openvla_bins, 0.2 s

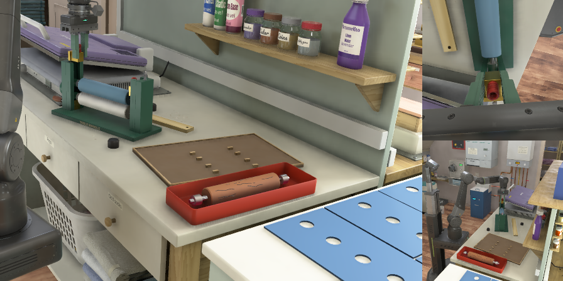R -406 -268 1681, -7 94 35, -56 25 -79, 24. Camera 570, 7 -93 -35

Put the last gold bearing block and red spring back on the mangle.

128 130 129 128 128 128 0
